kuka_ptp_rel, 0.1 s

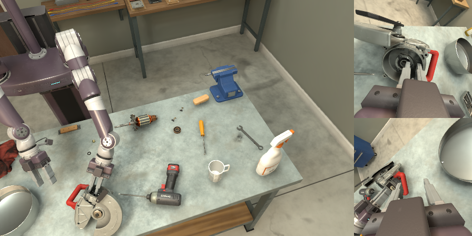R joints -20 52 5 89 71 -6 -28, 622 -8 1065, 58 10 -81, -31 -89 -34, 56. L joints 10 61 45 24 67 42 -83, 676 155 994, 50 -54 -68, -48 -82 31, 17. Torso joints 875. Base. Camera 1205 388 2007, -60 16 -78, 30 95 -3

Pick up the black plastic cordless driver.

R: PTP_REL {A1 -1.22, A2 1.60, A3 1.39, A4 -2.94, A5 -1.15, A6 -0.93, A7 2.68}
L: PTP_REL {A1 0.38, A2 -1.47, A3 1.12, A4 0.58, A5 0.10, A6 0.17, A7 -0.48}
L: GRIP(22.9)
